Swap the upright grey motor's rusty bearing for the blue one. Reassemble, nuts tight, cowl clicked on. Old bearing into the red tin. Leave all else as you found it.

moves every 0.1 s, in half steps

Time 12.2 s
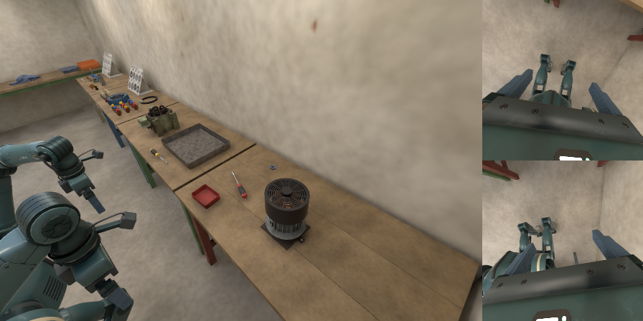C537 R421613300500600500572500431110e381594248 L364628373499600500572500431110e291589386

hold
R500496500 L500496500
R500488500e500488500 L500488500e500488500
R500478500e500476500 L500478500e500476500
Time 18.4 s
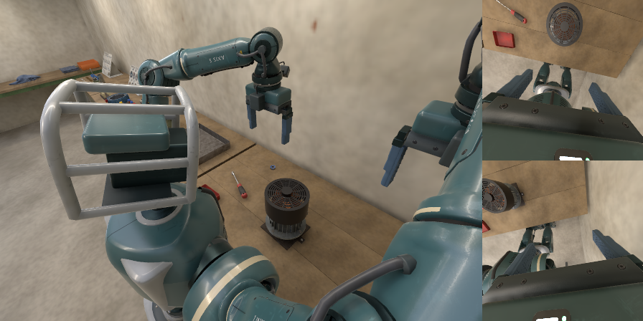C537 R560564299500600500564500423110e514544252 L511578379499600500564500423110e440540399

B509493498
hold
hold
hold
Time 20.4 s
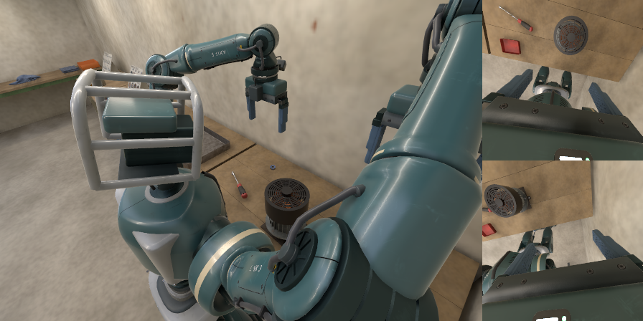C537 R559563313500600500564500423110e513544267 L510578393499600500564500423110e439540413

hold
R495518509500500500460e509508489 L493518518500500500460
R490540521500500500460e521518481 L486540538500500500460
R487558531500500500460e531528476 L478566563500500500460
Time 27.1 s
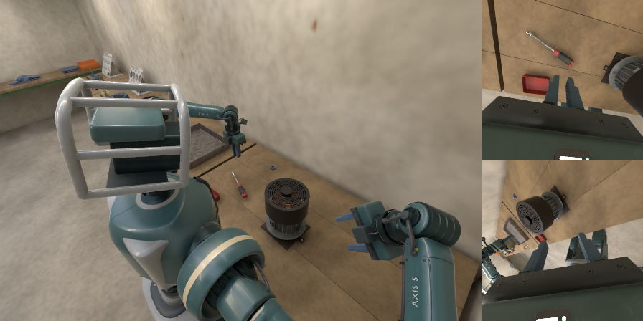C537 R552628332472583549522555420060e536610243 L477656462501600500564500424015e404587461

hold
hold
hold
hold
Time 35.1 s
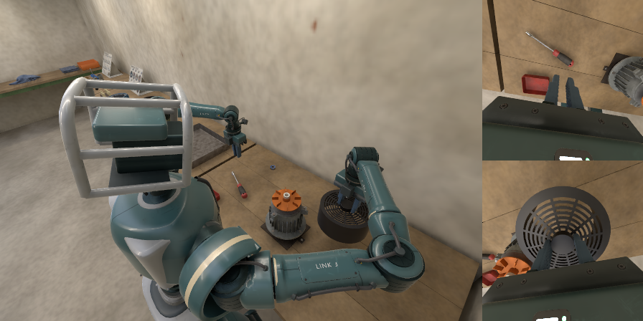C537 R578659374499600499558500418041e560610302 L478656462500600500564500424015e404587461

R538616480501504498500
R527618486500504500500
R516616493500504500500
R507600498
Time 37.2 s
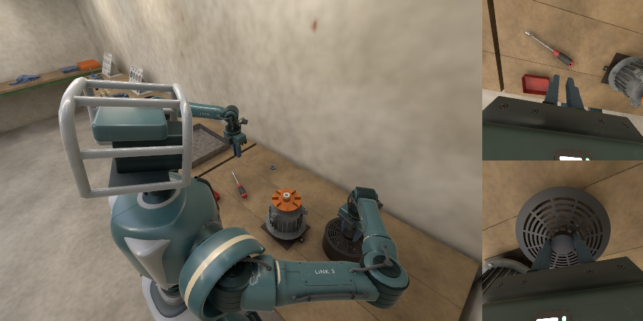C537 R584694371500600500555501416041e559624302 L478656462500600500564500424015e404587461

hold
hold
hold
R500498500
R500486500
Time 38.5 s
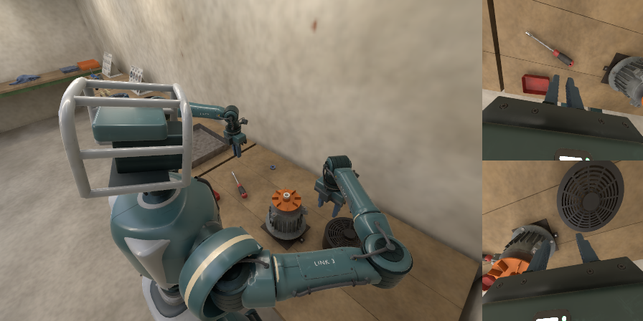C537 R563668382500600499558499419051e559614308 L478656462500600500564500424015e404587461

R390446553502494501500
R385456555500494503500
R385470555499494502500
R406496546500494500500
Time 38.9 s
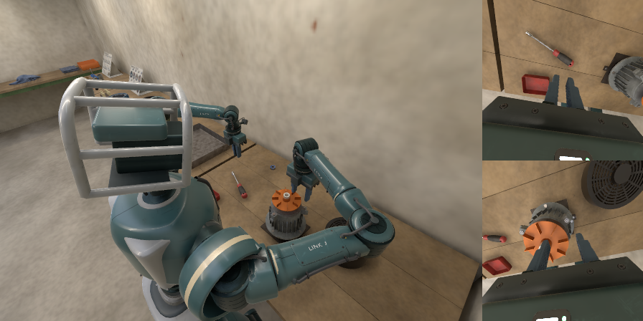C537 R537657394500600500562499422051e556610322 L478656462500600500564500424015e404587461

R433522533500494500500e483502548
R466534516
R488528505
R499520502
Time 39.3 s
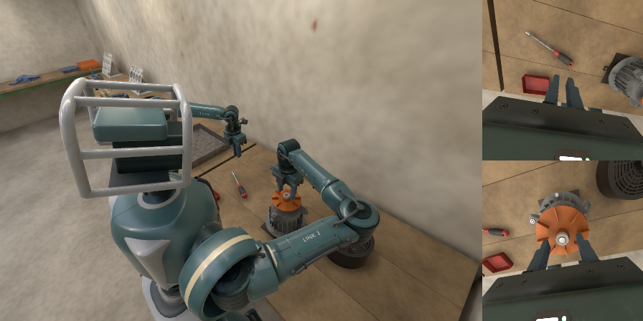C537 R528662399501600499564499423051e554611328 L478656462500600500564500424015e404587461

R500514500
hold
hold
hold
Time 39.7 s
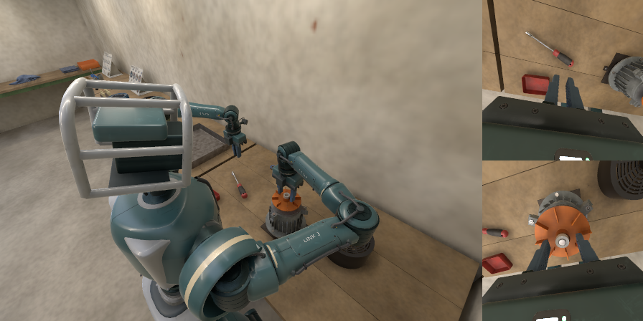C537 R528664399500600500564499423051e554612328 L478656462500600500564500424015e404587461

R502500501500500500460
R502500501500500500460
R500500500500500500460
R500500500500500500463
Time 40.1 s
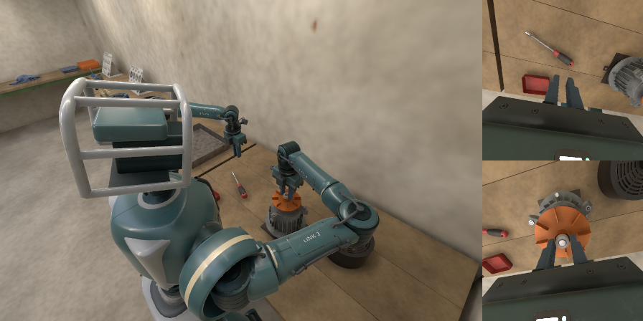C537 R528664399500600500564499423025e554612328 L478656462500600500564500424015e404587461

R500500500
hold
R500494500
R500484500
R500470500
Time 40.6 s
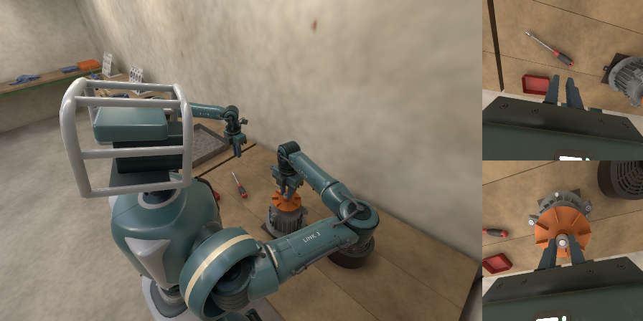C537 R528663399500600499564499423024e554612328 L479656462500600500564500424015e404587461

R500456500
R502456491
R508456475
R518474447
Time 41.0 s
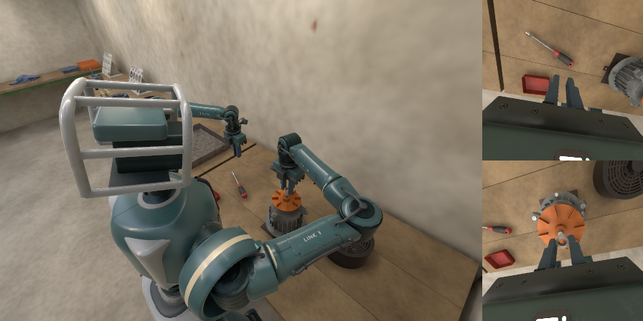C537 R528654397500600500564499423024e555607327 L478656462500600500564500424015e404587461

R531506416
R537540400
R537564398
R533580405
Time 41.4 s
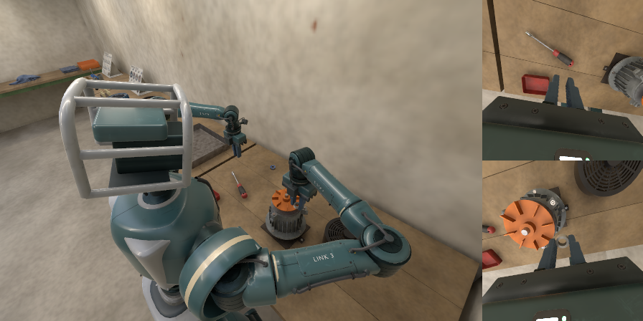C537 R535660378500600500564500423024e559611307 L479656462500600500564500424015e404587461

R530592415
R528600424
R524606431e491532427
R521612441
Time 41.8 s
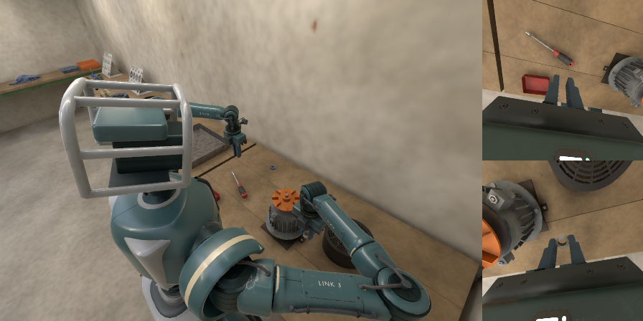C537 R541681362500600500564500424024e559619289 L478656462500600500564500424015e404587461

R516618453
R511620465
R508618478
R505600488
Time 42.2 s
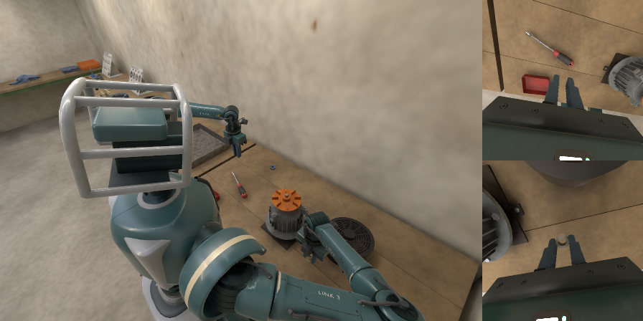C537 R543705354500600499564500424024e556628283 L478656462500600500564500424015e404587461

R501566496
R500534500
R499518502
R500510500
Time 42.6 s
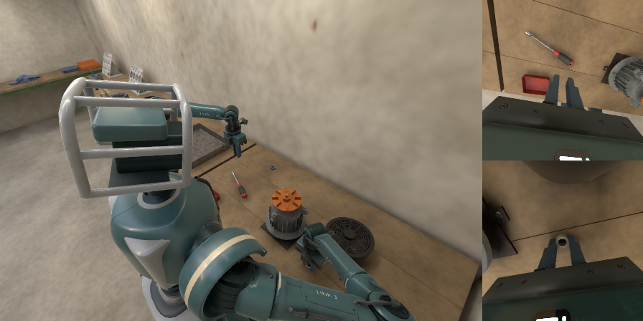C537 R544715353500600500565500424024e555632284 L478656462500600500564500424015e404587461

hold
hold
R500500500500500500515
hold
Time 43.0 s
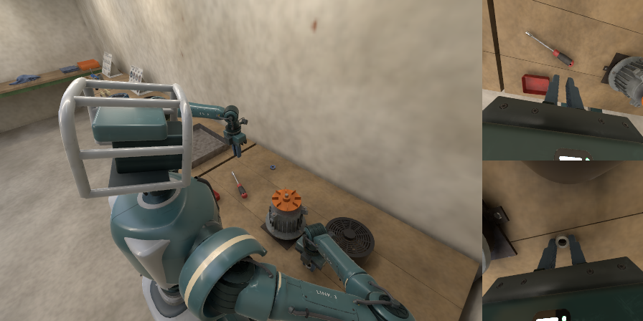C537 R544716353500600500565500424029e555633284 L478656462500600500564500424015e404587461

hold
hold
R500494500
R500484500
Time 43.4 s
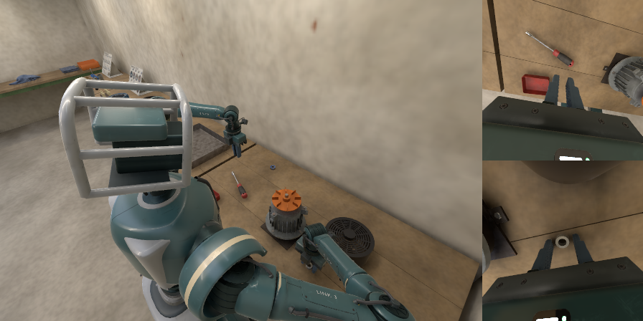C537 R544715353500600500565500424039e555632284 L478656462500600500564500424015e404587461

R500460503
R499424504
R498392509
R494378516
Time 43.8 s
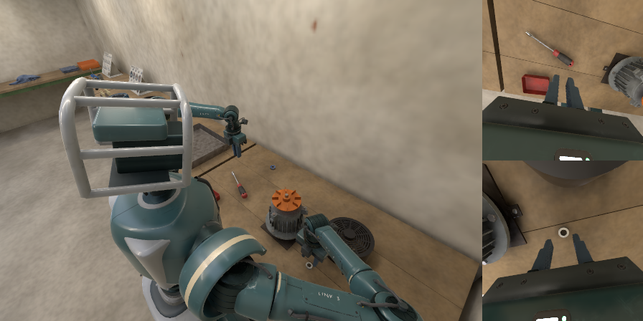C537 R543701354500600500564500424039e556627282 L478656462500600500564500424015e404587461

R491378526e511450517
R488382537
R483386551
R477396564
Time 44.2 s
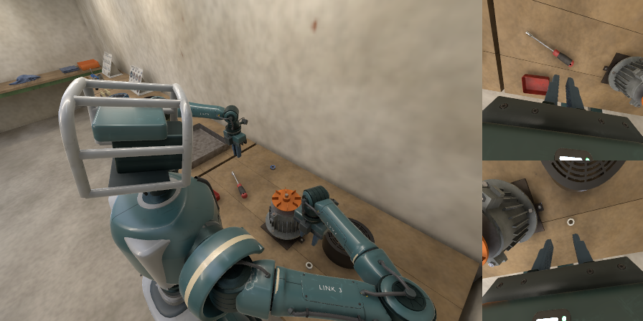C537 R541676361500600500564500423039e559617288 L478656462500600500564500424015e404587461

R473408579
R468424591502500501500
R463442602
R461462611
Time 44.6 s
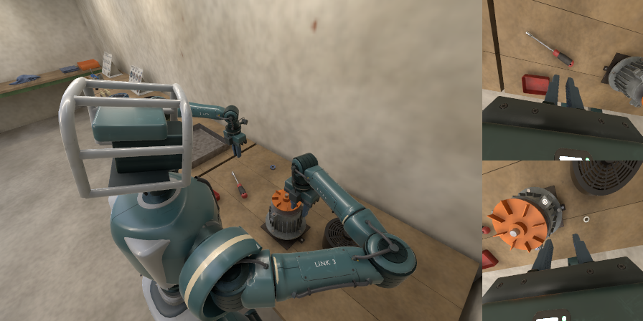C537 R536661377500600500564500423039e559611309 L478656462500600500564500424015e404587461

R462486607e474484614
R469510589500500500500
R479532559
R491548526
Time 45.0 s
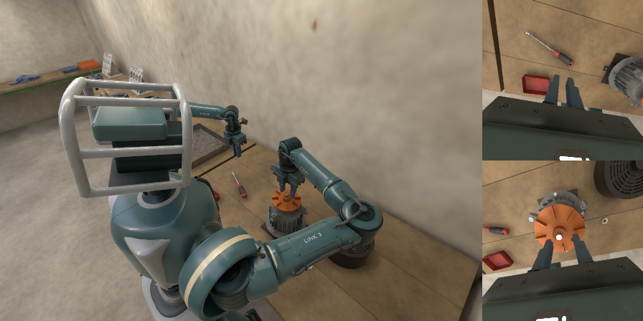C537 R528660398500600499564500423039e554610328 L478656462500600500564500424015e404587461

R500548506
R503532500
R500514500
hold
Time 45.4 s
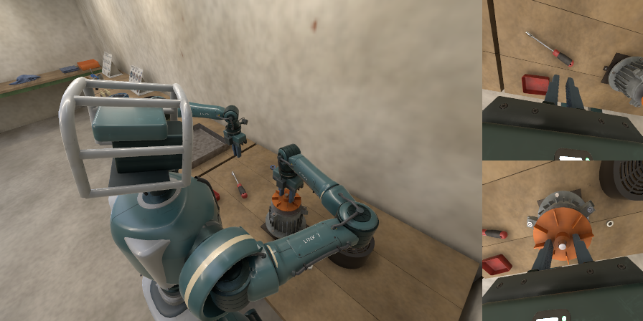C537 R528667399500600500564500423039e554614328 L478656462500600500564500424015e404587461

hold
hold
R501500498500500500461
hold
R500500500
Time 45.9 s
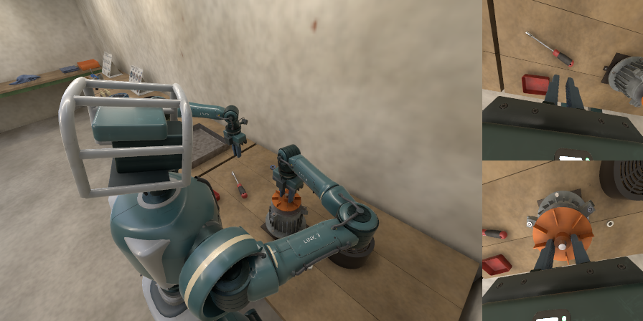C537 R528667399500600500564500423030e554614328 L478656462500600500564500424015e404587461

hold
hold
hold
R500492500
R500478500
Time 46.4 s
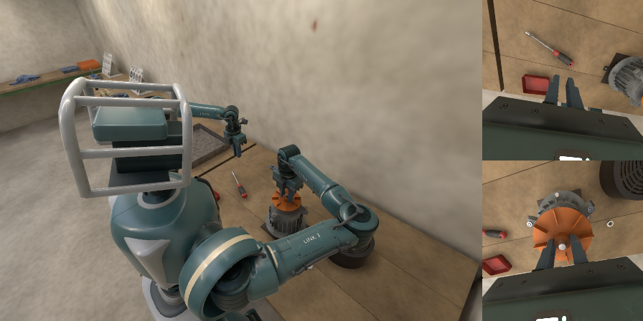C537 R528667399500600500564500423029e554614328 L478656462500600500564500424015e404587461

R500460500
R500448500
R505442491
R515444473
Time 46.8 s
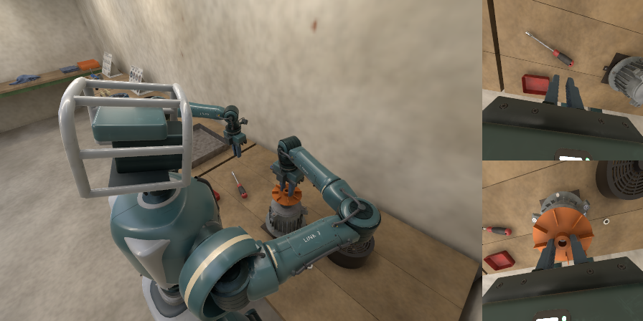C537 R528657398500600500564500423029e554609328 L478656462500600500564500424015e404587461

R529462446
R545496415
R555528395
R559550390
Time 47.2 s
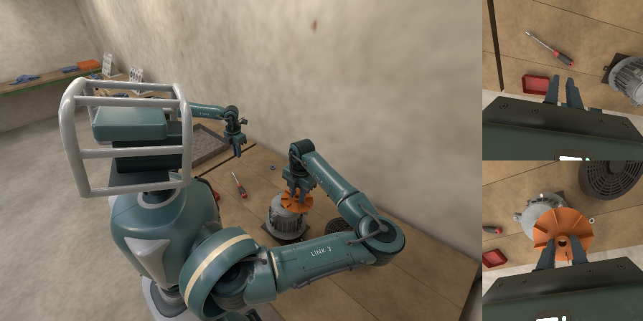C537 R536655383500600501564501423029e559609311 L478656462500600500564500424015e404587461

R556562393
R555570395
R552576398e487522385
R553580400
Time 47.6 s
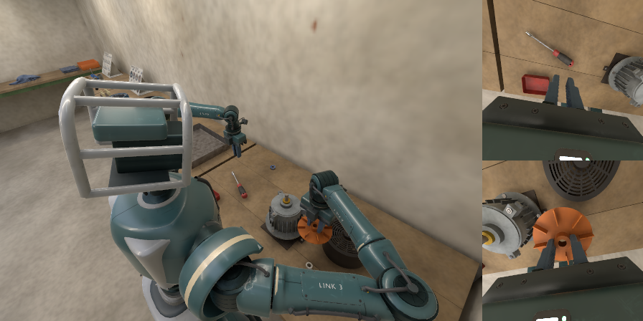C537 R548669361499600500564501423029e558615286 L478656462500600500564500424015e404587461

R550582406
R549586408
R546592411
R545598415500502497500
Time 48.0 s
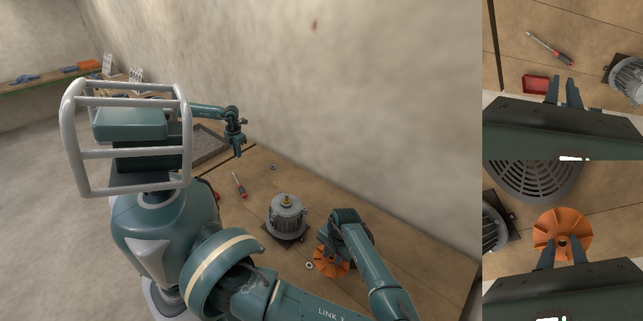C537 R557685344499600500564501424029e552619267 L478656462500600500564500424015e404587461

R539604426
R531608442
R519596461
R509564484
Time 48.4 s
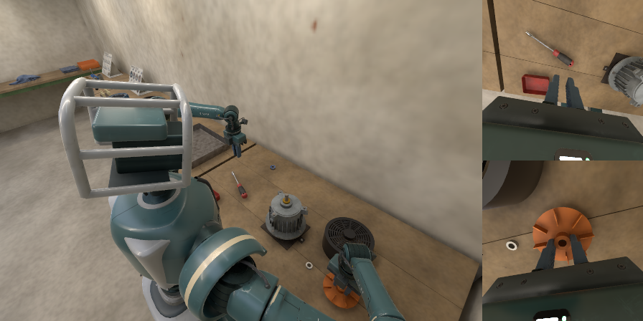C537 R564707329499600500564500423029e549623262 L478656462500600500564500424015e404587461

R503534497
R499516502
R500508500
R500504500
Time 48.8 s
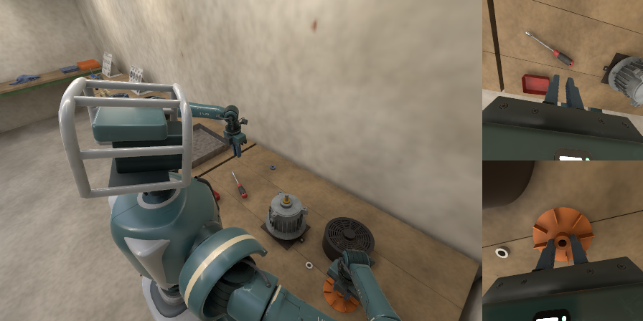C537 R565714328500600500564500423029e549625262 L478656462500600500564500424015e404587461

hold
hold
R500500500
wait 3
R500500500500500500511
hold
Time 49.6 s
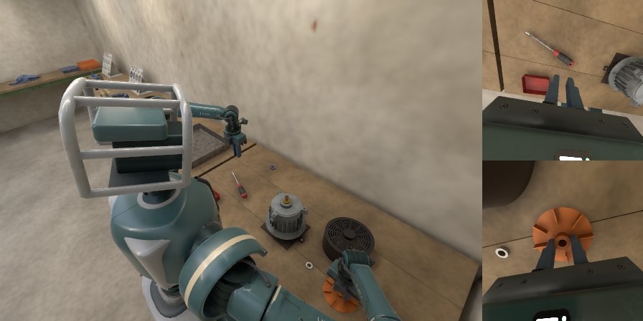C537 R565714328500600500564500423030e549625262 L478656462500600500564500424015e404587461

hold
hold
R500496500
R500486500
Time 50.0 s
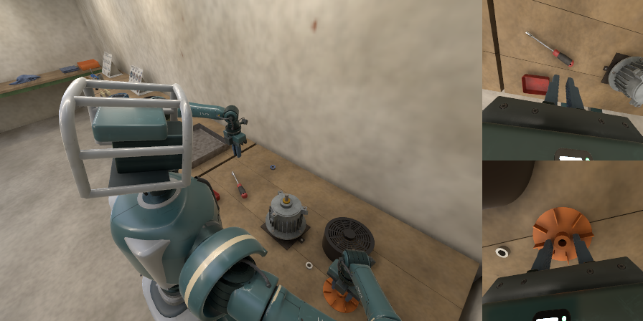C537 R565713328500600500564500423040e549625262 L478656462500600500564500424015e404587461

R498466506
R488434524
R476410547
R465402567
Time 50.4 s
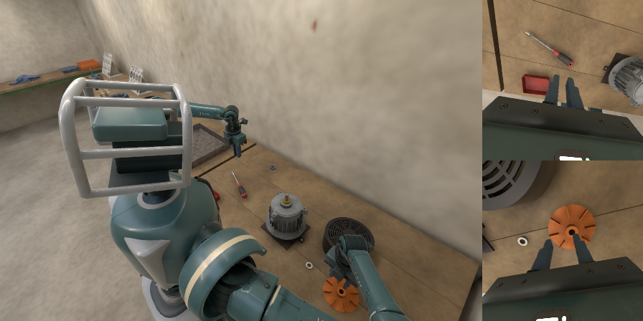C537 R561699335500600501564500423040e550622262 L478656462500600500564500424015e404587461

R459406580
R455410588
R452414591
R450418594e530478591
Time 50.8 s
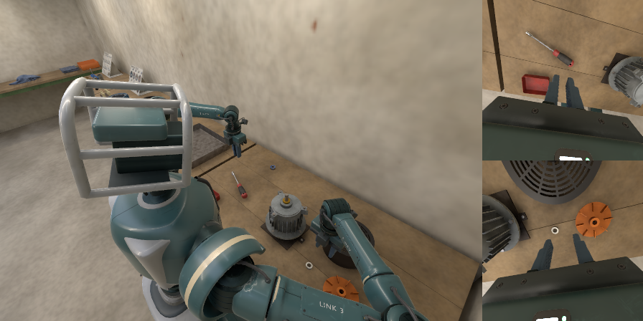C537 R552680353500600500564500423040e555621275 L478656462500600500564500424015e404587461

R449422595
R450426597
R447428600500500503500
R448432602
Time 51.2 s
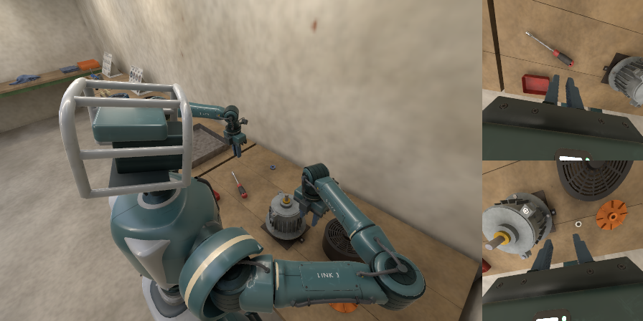C537 R543666371500600500564500423040e560616297 L478656462500600500564500424015e404587461

R445440605
R444452607
R446472601
R458506577
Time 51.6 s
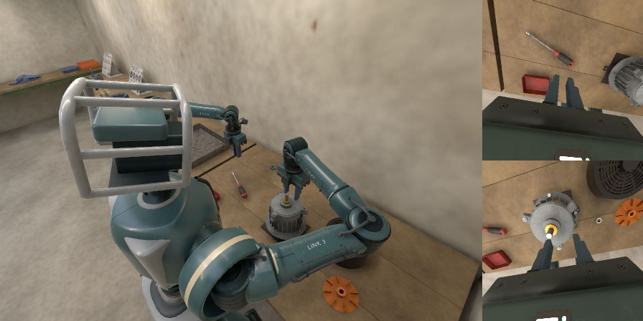C537 R530656395500600500564500423040e556611322 L478656462500600500564500424015e404587461

R474536549
R490554521
R498554506
R500548500
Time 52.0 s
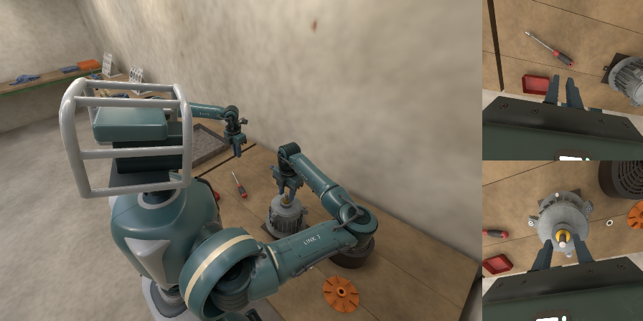C537 R528666399500600500564500423040e554615328 L478656462500600500564500424015e404587461

R500538500
R500526500
R500514500
hold
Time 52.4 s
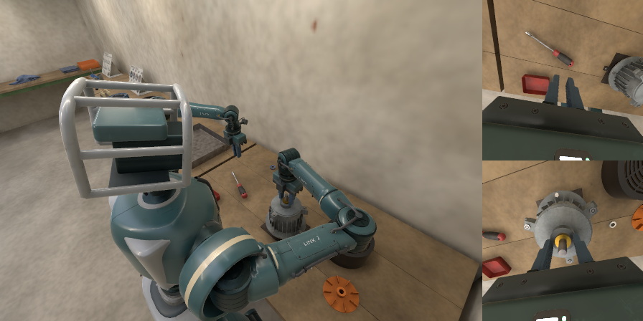C537 R528671399500600500564500423040e554618328 L478656462500600500564500424015e404587461

hold
hold
R501500498500500500460
hold
R500500500
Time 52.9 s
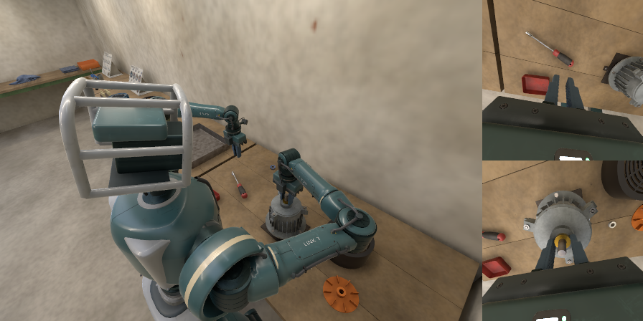C537 R528671399500600500564500423029e554618328 L478656462500600500564500424015e404587461

hold
R500494500
R500476500
R500456500
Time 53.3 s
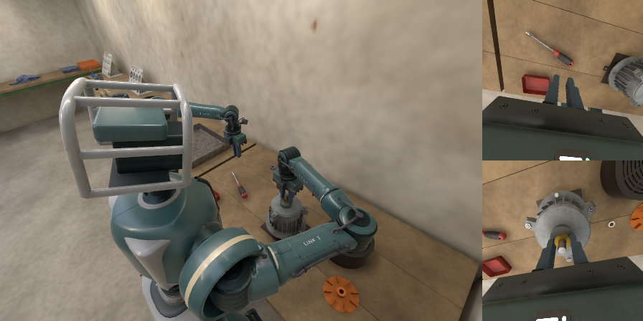C537 R528668399500600500564500423029e554617328 L478656462500600500564500424015e404587461

R500440500
R500434494
R498442477
R497462453
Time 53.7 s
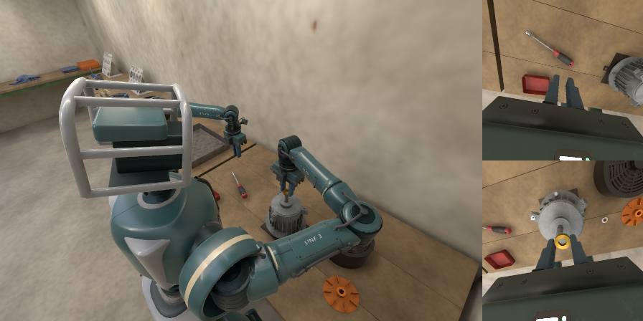C537 R528656396500600501564500423029e555611327 L478656462500600500564500424015e404587461

R499496421
R495528397
R495556391
R495572397e512530402
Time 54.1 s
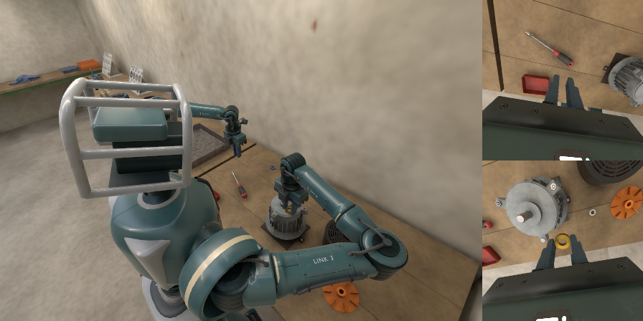C537 R527663376500600501564501423029e559614310 L478656462500600500564500424015e404587461

R495586407e505532407
R496596415
R497604426
R498608438
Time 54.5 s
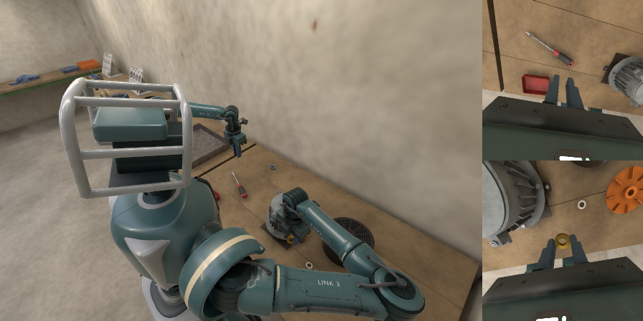C537 R526680360499600500564501423029e559622292 L478656462500600500564500424015e404587461

R498614449498498499500
R497618461
R498618475
R499604486
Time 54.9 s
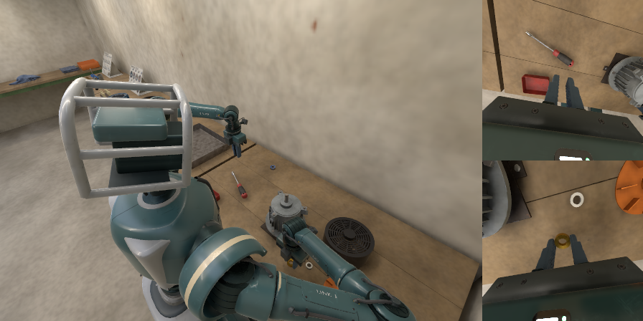C537 R526707352500600500564500424029e556632285 L478656462500600500564500424015e404587461

R500572494
R500538500
R500518500
R500512500
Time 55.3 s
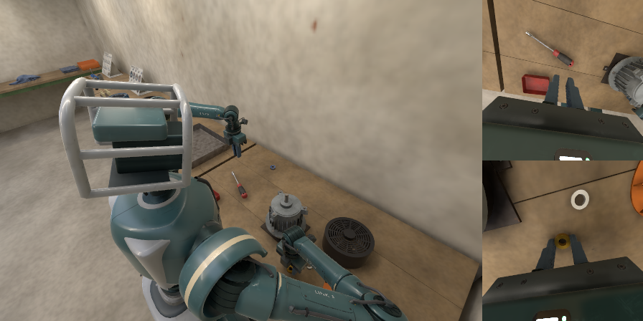C537 R526716351500600500565500424029e554637286 L478656462500600500564500424015e404587461

hold
hold
R500500500
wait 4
R500500500500500500521
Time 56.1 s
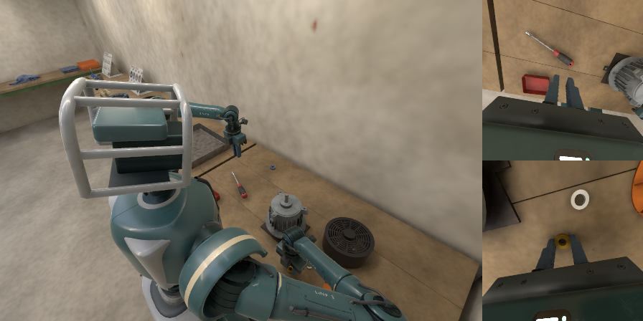C537 R526716351500600500565500424029e554637286 L478656462500600500564500424015e404587461

hold
hold
hold
hold
